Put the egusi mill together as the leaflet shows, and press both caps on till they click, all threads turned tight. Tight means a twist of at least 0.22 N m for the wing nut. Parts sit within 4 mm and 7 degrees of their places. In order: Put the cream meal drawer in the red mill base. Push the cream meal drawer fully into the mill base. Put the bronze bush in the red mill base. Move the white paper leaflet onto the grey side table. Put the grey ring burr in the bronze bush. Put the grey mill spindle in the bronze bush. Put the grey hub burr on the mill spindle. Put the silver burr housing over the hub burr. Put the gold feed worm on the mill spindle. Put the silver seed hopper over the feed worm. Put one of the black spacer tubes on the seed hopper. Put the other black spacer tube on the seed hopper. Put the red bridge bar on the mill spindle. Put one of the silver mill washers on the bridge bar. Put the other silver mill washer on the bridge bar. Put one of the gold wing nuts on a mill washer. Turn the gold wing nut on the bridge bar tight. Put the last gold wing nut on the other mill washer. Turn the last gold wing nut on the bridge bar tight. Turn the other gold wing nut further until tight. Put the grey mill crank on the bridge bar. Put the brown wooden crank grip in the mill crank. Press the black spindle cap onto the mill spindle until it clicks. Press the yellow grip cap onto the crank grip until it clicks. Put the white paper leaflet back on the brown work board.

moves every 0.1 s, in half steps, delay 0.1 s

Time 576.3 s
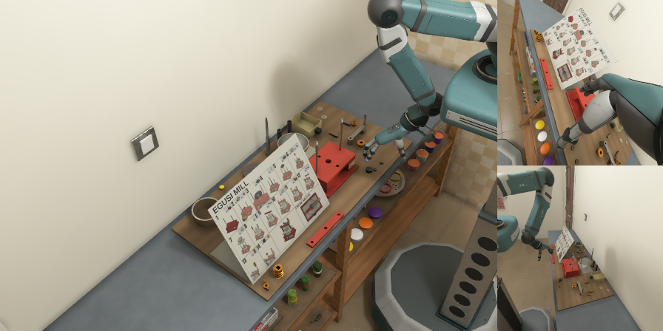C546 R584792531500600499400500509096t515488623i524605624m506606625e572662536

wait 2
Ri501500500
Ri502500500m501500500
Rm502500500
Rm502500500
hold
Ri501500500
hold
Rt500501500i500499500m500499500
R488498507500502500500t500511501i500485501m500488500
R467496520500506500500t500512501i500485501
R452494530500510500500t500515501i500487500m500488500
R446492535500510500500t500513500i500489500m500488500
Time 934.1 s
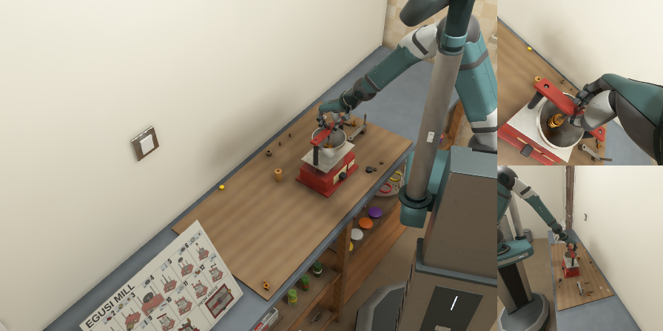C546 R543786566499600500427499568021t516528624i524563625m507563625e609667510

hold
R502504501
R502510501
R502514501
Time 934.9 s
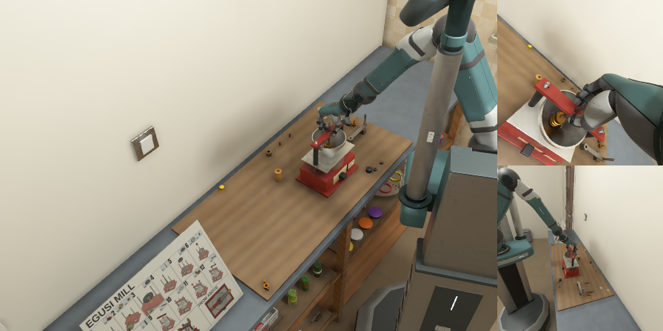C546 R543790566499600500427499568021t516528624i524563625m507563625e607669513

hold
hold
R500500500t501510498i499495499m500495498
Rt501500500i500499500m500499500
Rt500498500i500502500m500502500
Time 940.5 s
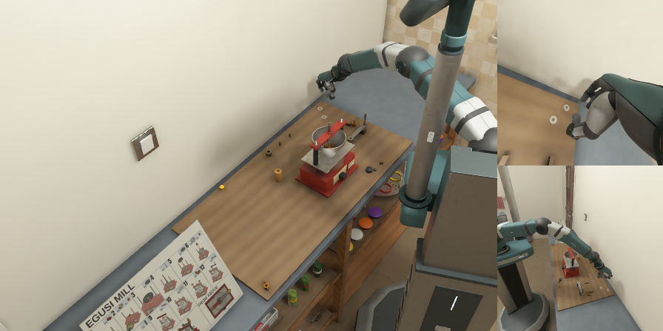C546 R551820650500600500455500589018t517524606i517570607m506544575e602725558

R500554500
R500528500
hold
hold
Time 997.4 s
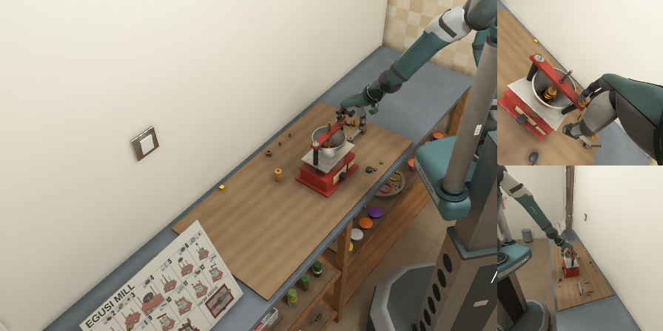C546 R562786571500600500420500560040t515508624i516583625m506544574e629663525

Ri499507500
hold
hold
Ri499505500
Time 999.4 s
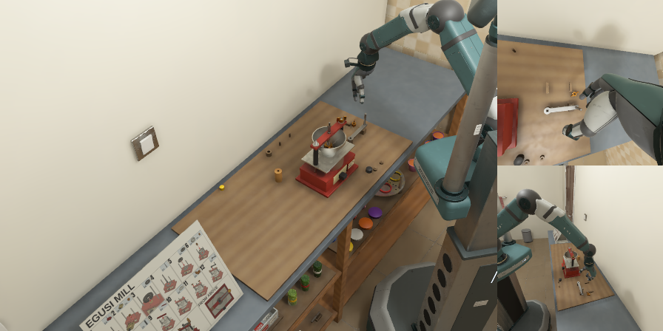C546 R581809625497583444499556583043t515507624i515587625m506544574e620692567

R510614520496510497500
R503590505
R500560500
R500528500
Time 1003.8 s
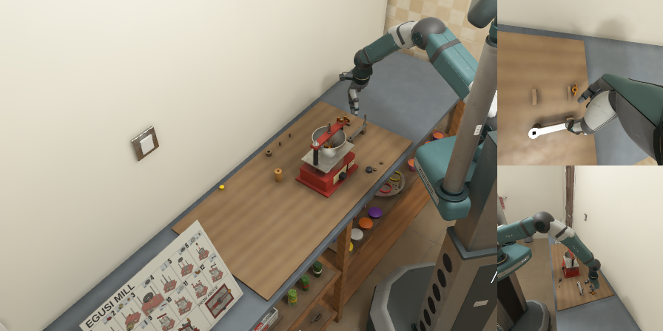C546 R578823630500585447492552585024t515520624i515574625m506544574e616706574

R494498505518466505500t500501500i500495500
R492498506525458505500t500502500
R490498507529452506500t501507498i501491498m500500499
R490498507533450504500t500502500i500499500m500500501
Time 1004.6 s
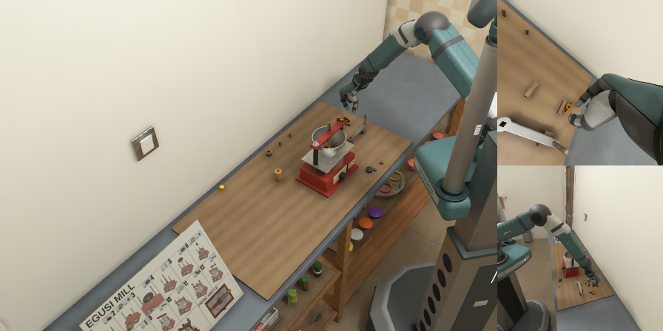C546 R574823635518598496435515574013t515527624i515566625m506543574e616699569

R491502504537456493500
R493500504534464492500
R495500503529472495500
R496502502522480496500
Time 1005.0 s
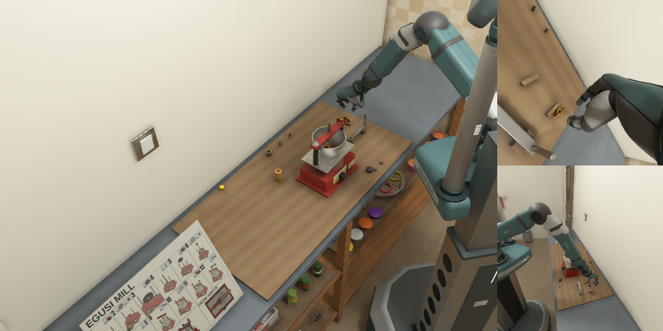C546 R573822637520595525417503556016t515525624i515568625m506543574e615698568

R496508502515484495500
R496522502512490496500
R498534501508494498500
R500526500
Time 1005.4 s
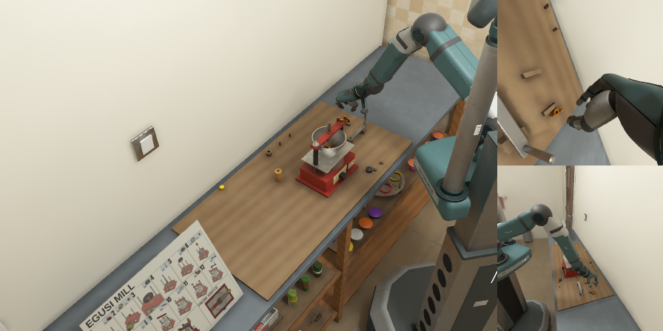C546 R572827638520591535413500549016t515525624i515568625m506543574e613701570

hold
R500498500500500500500
hold
R500500500
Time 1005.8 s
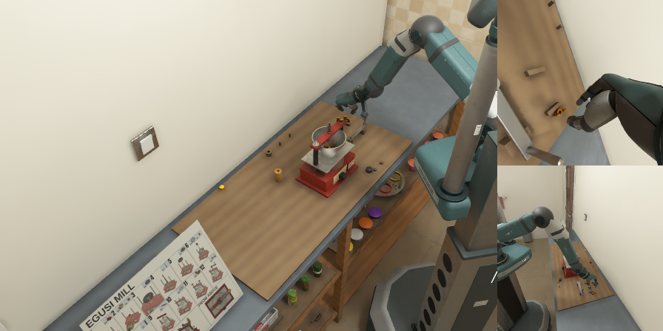C546 R572828638520591536413500548016t515525624i515568625m506543574e613702570

hold
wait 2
R500474500t500488500i500512500
R500442500t500482500i500518500
R500412500i500516500
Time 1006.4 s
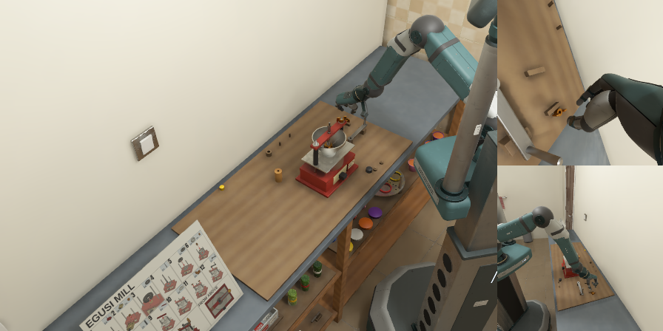C546 R572824638520591536413500549024t515520624i515574626m506543574e614698568

R499392498
R491378491497498499500
R480378481496498500500
R454398460490496503500
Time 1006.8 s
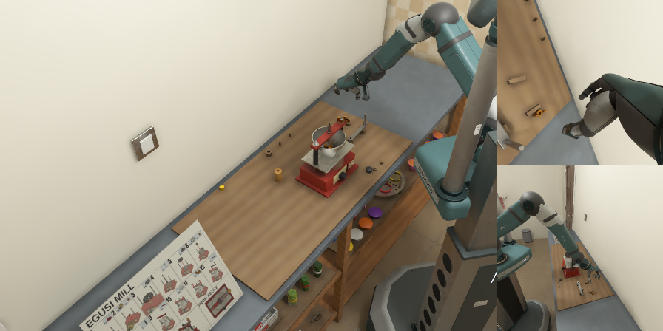C546 R571801636519592535412500548043t515507624i515586626m506543574e620683557

R428426440486494503500
R410460426483494502500
R402484419481494503500
R399496414480494501500
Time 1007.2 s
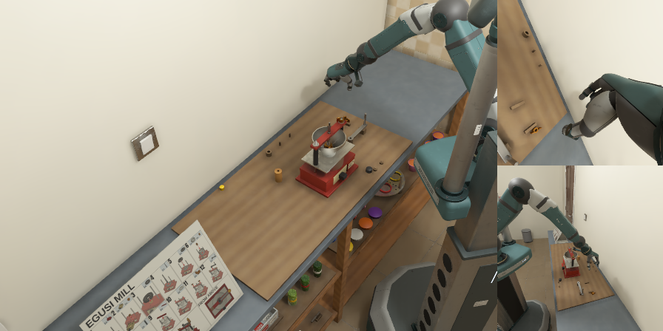C546 R555788623516595527410503544043t515507624i515586626m506543574e616678548

R401500408480494501500
R405502402481494498500
R407500399481494498500
R413498396483494497500
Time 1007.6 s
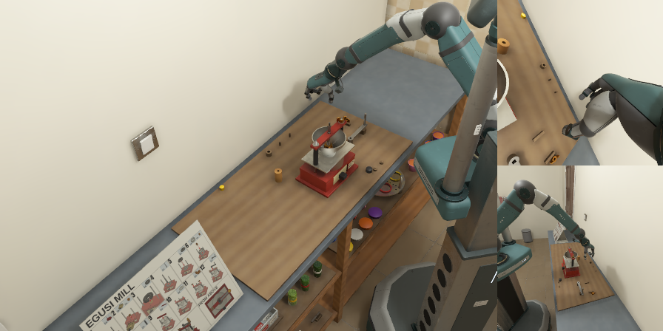C546 R535788603516598514409510539043t515507624i515586626m506543574e608680543

R418500393483494497500
R423500389485496496500
R427500384484496495500
R433500382486496494500
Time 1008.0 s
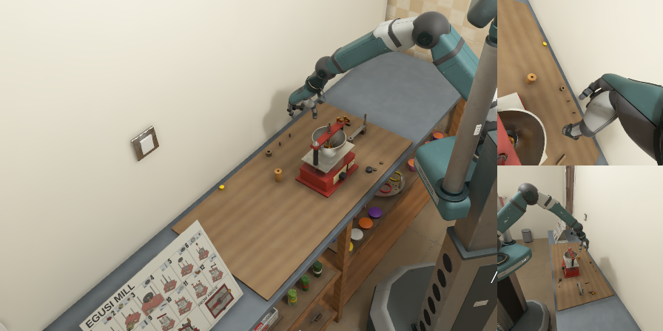C546 R519788581519598503408517534043t515507624i515586626m506543574e600683536

R435500383486496494500
R440500391488496493500
R449502405490496494500
R463510429493498495500
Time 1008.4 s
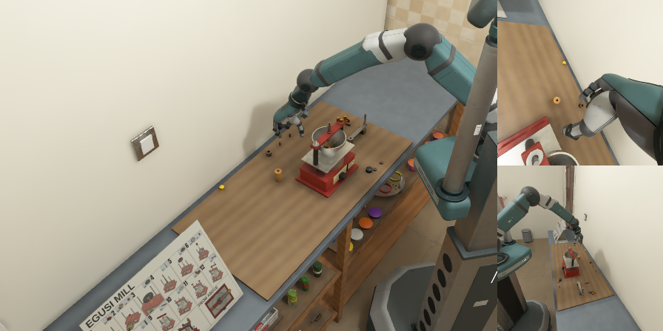C546 R506788558525597494408525529043t515507624i515586626m506543574e593687528

R479516457
R490512480497500499500
R496504493
hold
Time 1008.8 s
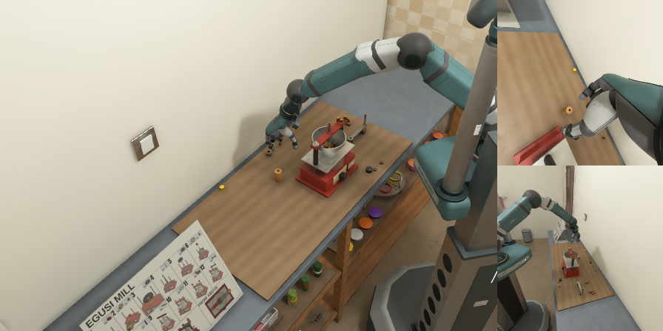C546 R502790550527596492408528528043t515507624i515586626m506543574e590689526

hold
R500500500
B500500495
B500500485
B500500473
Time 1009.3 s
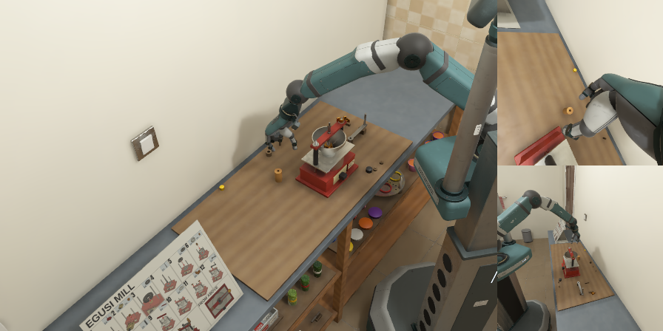C546 R503790552526596492409528530043t515507624i515586626m506543574e590689527

R502500504 B500500463
B500500453
B500500444
R501500502 B500500436
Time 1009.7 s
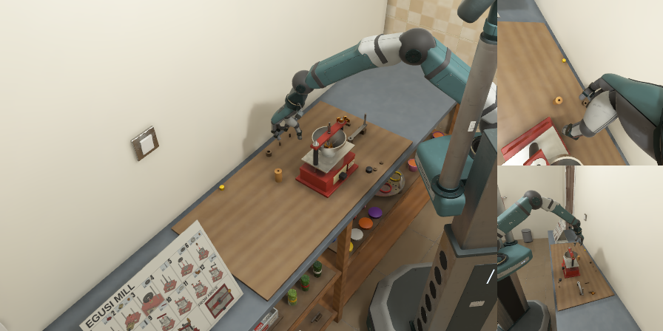C546 R510790569525596489412528540043t515507624i515586626m506543574e596689536

B500500430
B500500425
R503498500 B500500421
B500500419
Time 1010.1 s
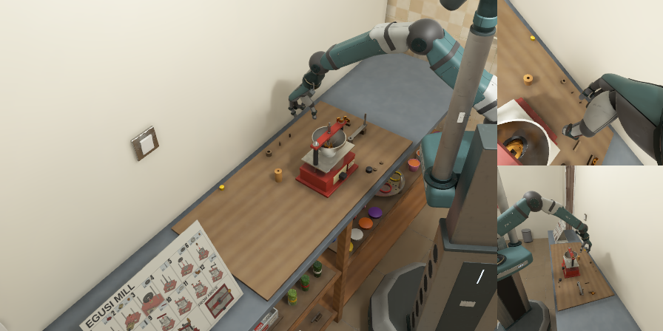C546 R530790597522596484423528557043t515507624i515586626m506543574e607689548

B500500419
B500500419
B500500422
B500500426
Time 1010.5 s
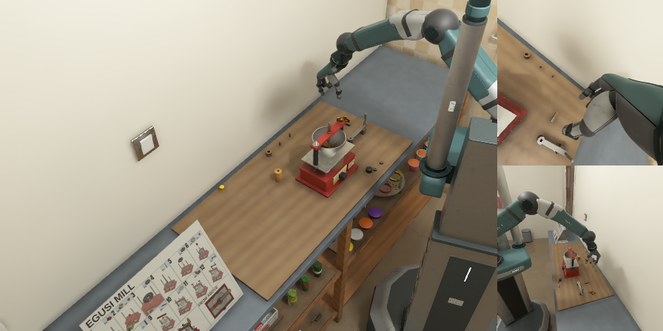C546 R563790627517596478441528576043t515507624i515586626m506543574e621689558

B500500432
B500500438
R500500500 B500500446
B500500456
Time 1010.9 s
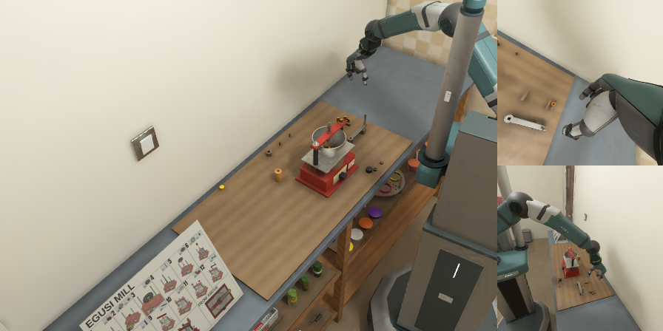C546 R589790642513596475456528585043t515507624i515586626m506543574e634689563

B500500466
R499500498 B500500476
B500500487
R498498500 B503500496
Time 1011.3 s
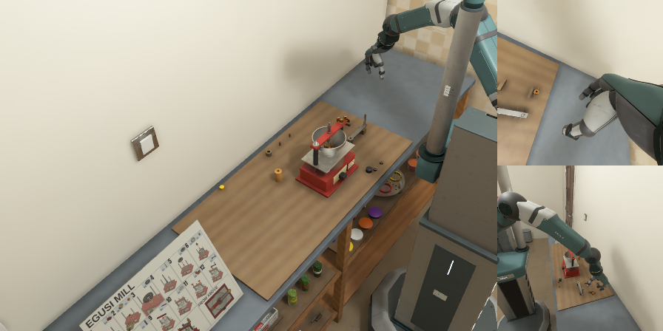C546 R600790646511596474462528588043t515507624i515586626m506543574e640689564

B510500500
B521500501
R503502503 B533500500
B543500500
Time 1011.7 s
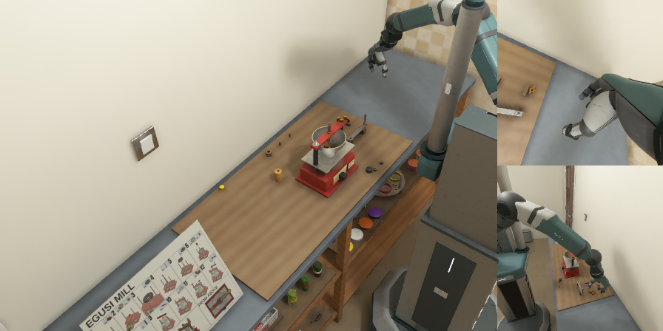C546 R604790650511596475462528588043t515507624i515586626m506543574e645689570

B551500500
B558500500
B564500500
B567500500
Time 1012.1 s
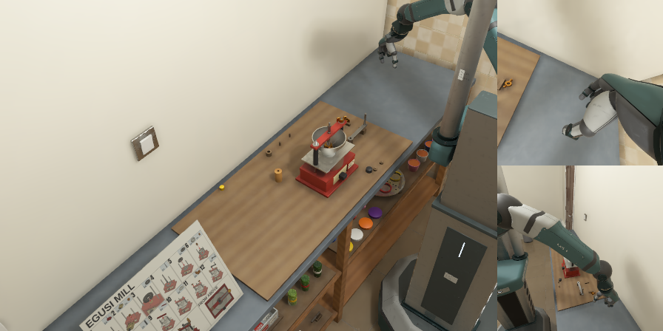C546 R619790667511596475462528588043t515507624i515586626m506543574e661689588

B568500500
B568500499
B565500499
B561500499
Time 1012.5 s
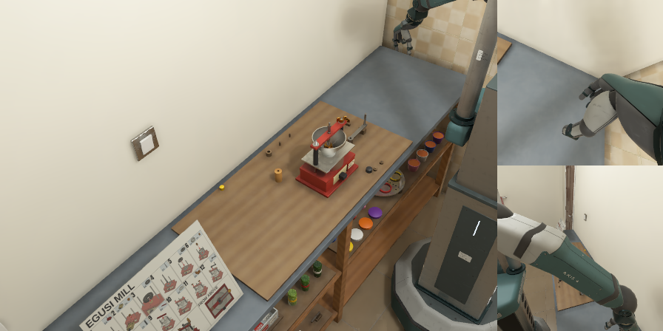C546 R639790688511596475462528588043t515507624i515586626m506543574e681689609

B554500500
B546500500
B536500500
B525500500
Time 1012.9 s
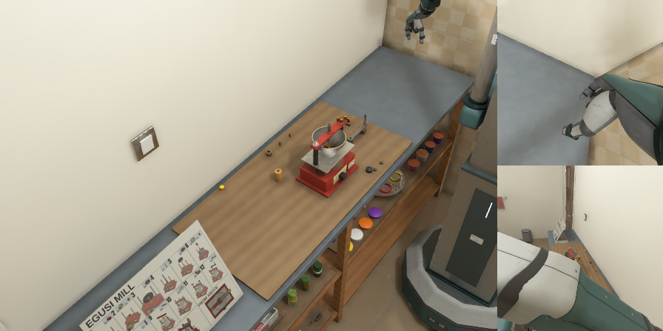C546 R654790705511596474462528588043t515507624i515586626m506543574e694689623

B515500500
B505500503
B500500513
B499500529
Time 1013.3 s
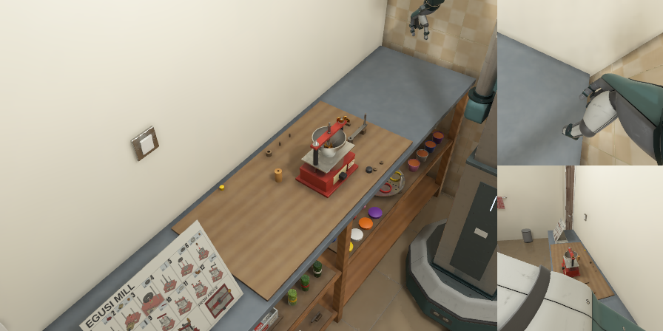C546 R656790708511596475461528588043t515507624i515586626m506543574e696689626

R499500498 B500500546
R498500499 B500500558
B500500567
B500500572
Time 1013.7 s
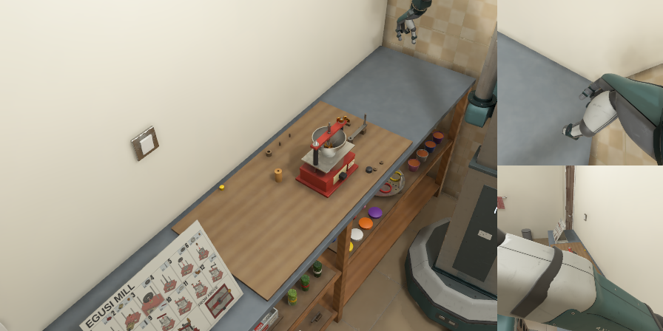C546 R636790699514596476450528582043t515507624i515586626m506543574e684689622

R501500498 B500500572
B500500569
B500500561
B500500550
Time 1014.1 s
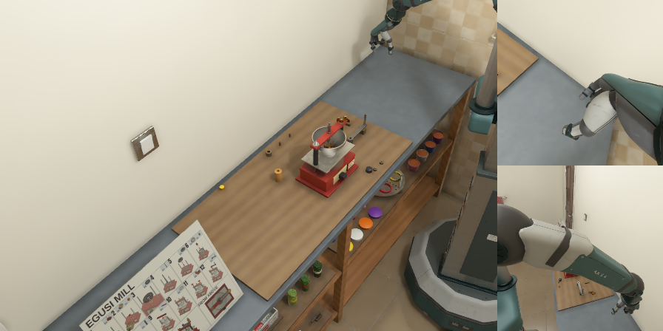C546 R607790679519596480434528570043t515507624i515586626m506543574e671689615

B500500536
R502500501 B500500520
hold
R503500503
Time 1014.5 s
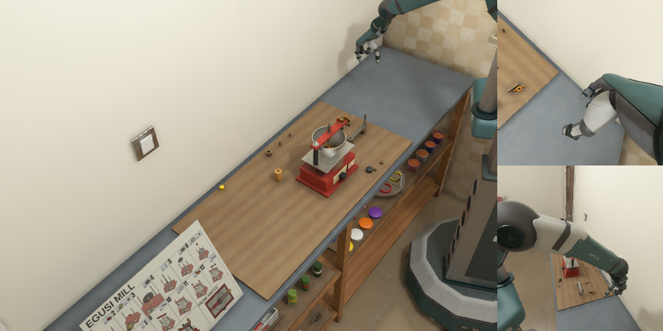C546 R596790669521596482428528564043t515507624i515586626m506543574e667689612

hold
hold
hold
E502500
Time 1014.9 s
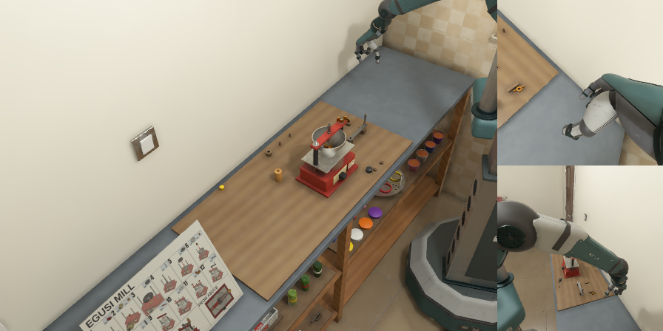C546 R597790670521596482428528564043t515507624i515586626m506543574e667689612

E518498
E546494
E581489
E611485
E631483
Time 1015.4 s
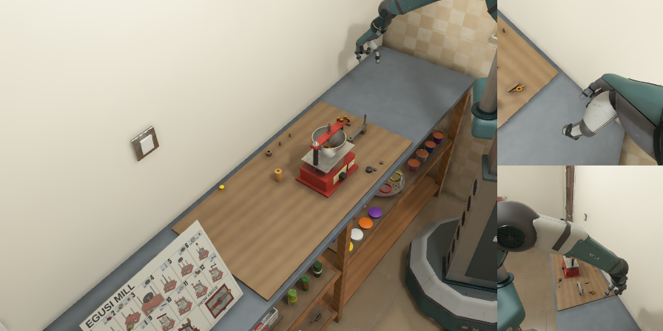C546 R597790670521596482428528564043t515507624i515586626m506543574e667689612

E635482
E622484
E595487
E558492
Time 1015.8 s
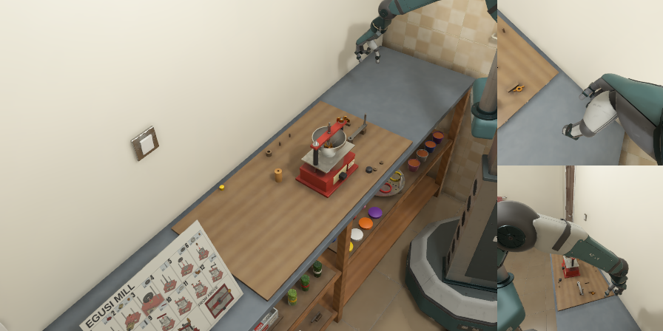C546 R597790670521596482428528564043t515507624i515586626m506543574e667689612

hold
hold
hold
hold
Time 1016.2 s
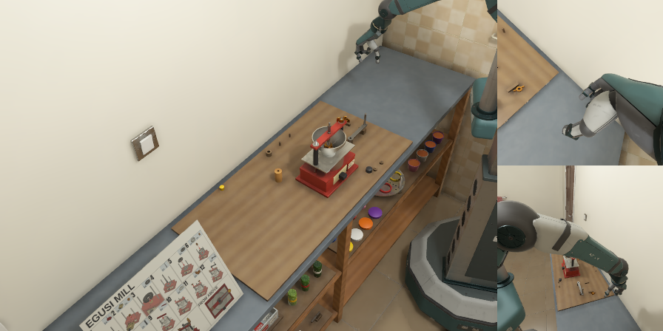C546 R597790670521596482428528564043t515507624i515586626m506543574e667689612

hold
hold
R488520484500496500500
R475542464500492500500
R459566443500488500500
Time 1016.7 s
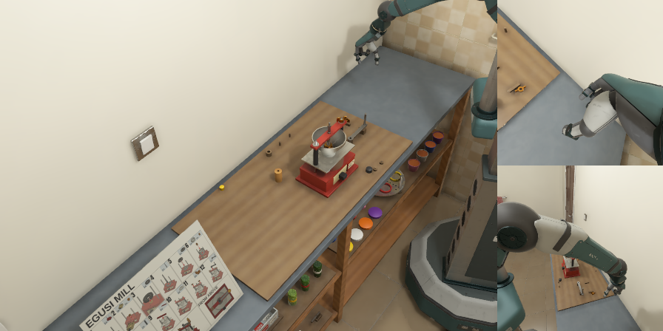C546 R594795666521596482426528562043t515507624i515586626m506543574e665691612

R449582431500484500500
R441594423500482500500
R439594421500482502500
R443590421500484502500
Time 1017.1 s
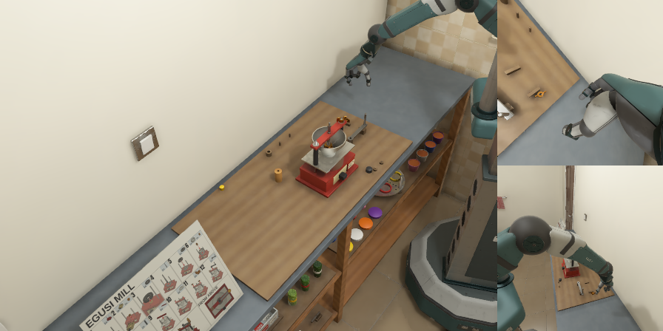C546 R583813652524596485419528552043t515507624i515586626m506543574e655701609

R449580429500486502500
R461562445500488502500
R473542462500492500500
R486522480500496500500
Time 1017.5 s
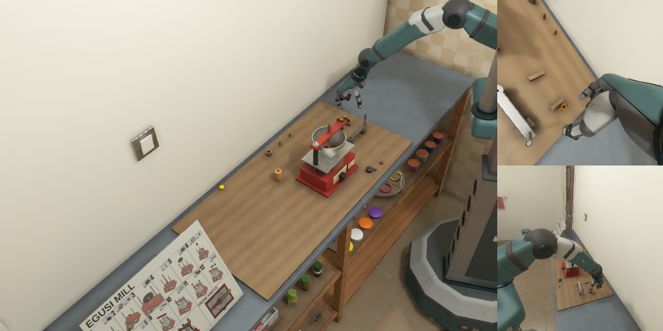C546 R574827640525596487415528545043t515507624i515586626m506543574e647711605

R496506492
hold
hold
hold
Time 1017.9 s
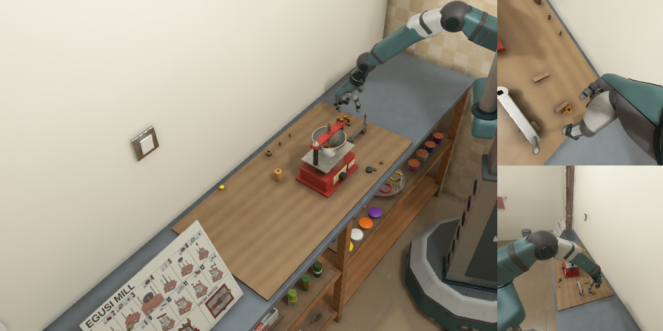C546 R574828639525596487415528545043t515507624i515586626m506543574e647712605

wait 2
R508518494
R516538490500500502500
R514544492
R508538496
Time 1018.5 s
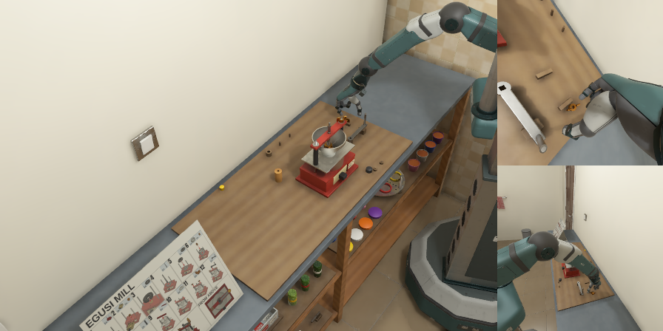C546 R576834638524596487415527545043t515507624i515586626m506543574e646714605

R508528496
R512520496
R516510496
R520504494500502500500
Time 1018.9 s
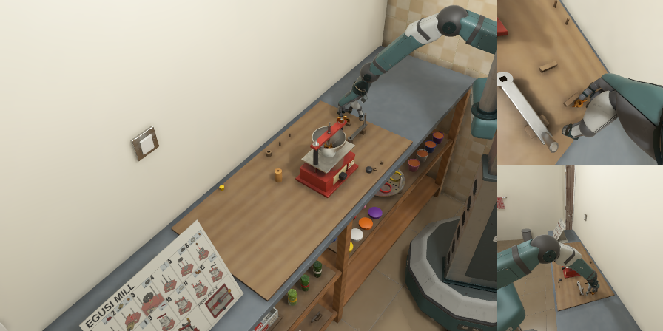C546 R578838637524596488415527545043t515507624i515587626m506543574e645716606

R522500492
R522502492
R522502494
R522502494
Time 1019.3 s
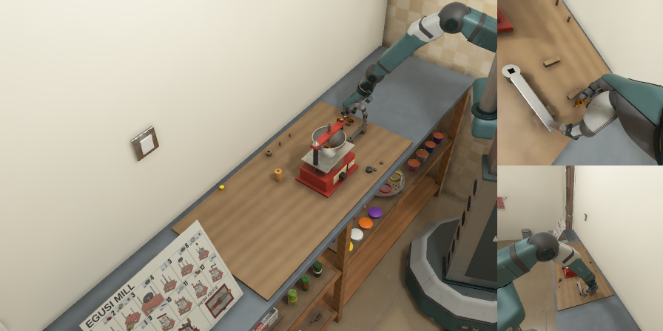C546 R582838636523596487415527546044t515507624i515588625m506543574e647713606

R524502492i500498500
R522500492i500497500
R518500494
R510494498
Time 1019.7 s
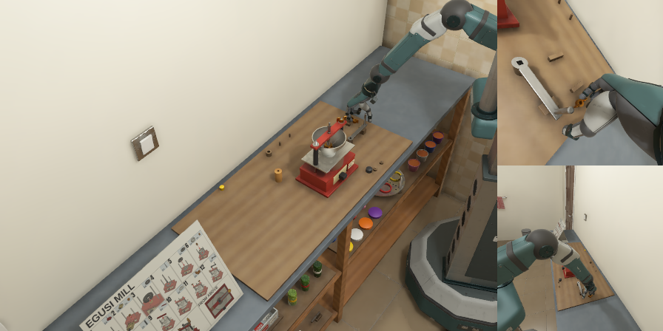C546 R587838634524596487415527546043t515507624i515587625m506543574e648710605

R500482502
R490468504
R490462502i500501500
R492462502
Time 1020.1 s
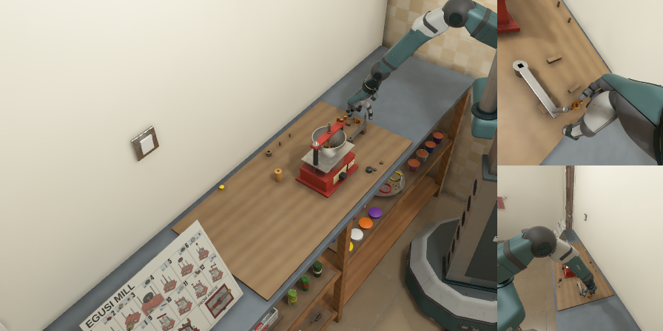C546 R585832635524596487415527546043t515507624i515586625m506543574e649707605

R496474502
hold
hold
hold
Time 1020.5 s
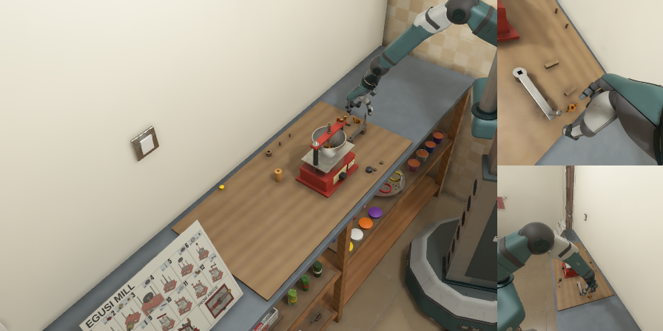C546 R585830635524596487415527545043t515507624i515587625m506543574e650705604

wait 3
R502488516500508504500t500512500i500488500
R505474538500516506500
R511464570500526512500t500512500i500488500
R515458596500536516500t500509500
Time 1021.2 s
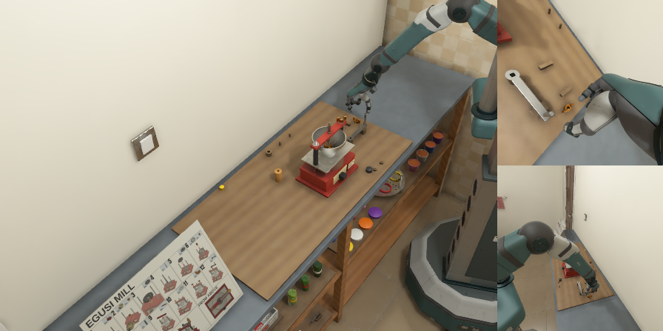C546 R585826640520597485418525552029t515516624i515576625m506543574e653702607

R516452616500542520500t500507500i500495500
R518450626502544522500t500501500i500495500
R518452620502542522500t500502500
R518456608502536520500t500507498i501491498m500500499
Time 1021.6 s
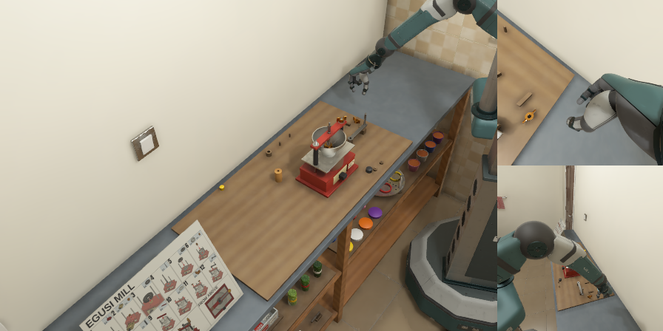C546 R588816664500598483435513575019t515523624i515570626m506543574e660700615

R513466584502528516500t500502500i500499500m499500500
R509476558502518510500t501508498i501491498m500500499
R508488530502508506500t500498501i500503501m500500501
R504496510
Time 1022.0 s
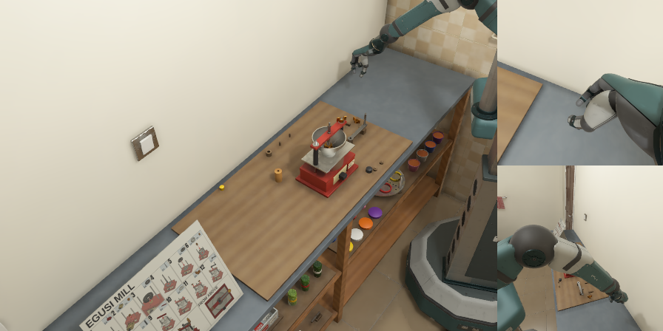C546 R589810680487598484449507586010t516529623i516563624m506543574e663700619

R502500502500500500500
hold
Ri499501500
hold
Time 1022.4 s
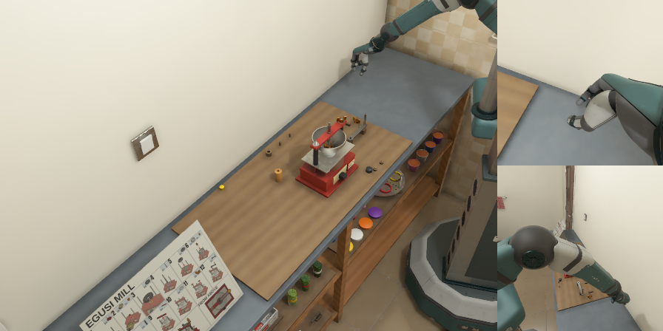C546 R589810680487598484449507586016t515525624i515568625m506543575e663700619

B500500492
B500500478
R502498502 B500500460
R504498502 B500500446
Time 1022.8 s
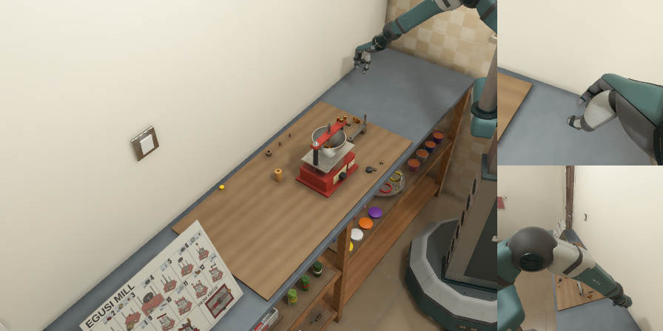C546 R597810687486598485454507588016t515525624i515568625m506543575e667700622

R504500502 B500500436
B500500431
B500500428
B500500430
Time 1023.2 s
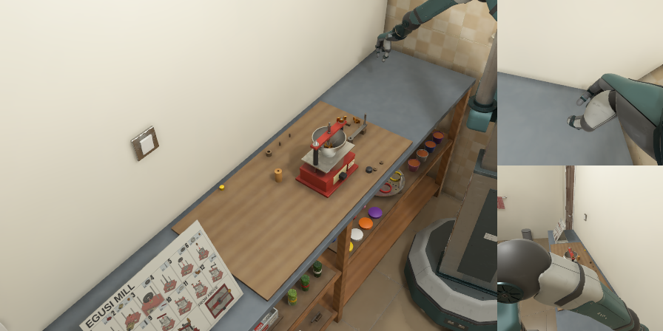C546 R626810708484598488472507596016t515525624i515568625m506543575e682700630

B500500436
B500500445
B500500458
R500498500 B500500474
